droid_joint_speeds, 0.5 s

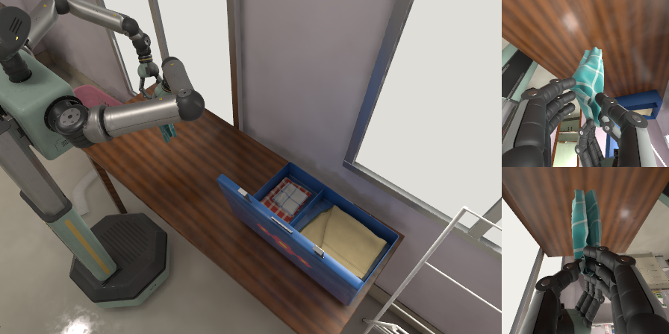R joints 103 47 -109 115 -50 15 -19, 484 -81 304, -1 50 -87, -100 -2 1, 0, tips 0 -10 146, 23 6 145, 0 7 149, -23 5 145. L joints 104 22 -115 92 -49 36 -48, 499 -9 288, -29 -41 -86, 81 -58 1, 30, tips 0 24 145, 23 -23 146, 0 -23 147, -23 -23 147. Torso joints 852. Base. Camera -194 -1165 1452, 46 39 -80, 64 -76 0

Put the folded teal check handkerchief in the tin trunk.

[0.00, 0.00, 0.00, 0.00, 0.00, 0.00, 0.00, 1.00, 0.000, 0.000, 0.000, 0.000, 0.000, 0.000, 0.000, 0.000, 0.000, 0.000, 0.000, 0.000, 0.01, -0.03, 0.00, -0.01, -0.01, 0.01, -0.02, 0.76, 0.000, 0.000, 0.000, 0.000, 0.000, 0.000, 0.000, 0.000, 0.000, 0.000, 0.000, 0.000, 0.000, 0.000, 0.000, 0.000]
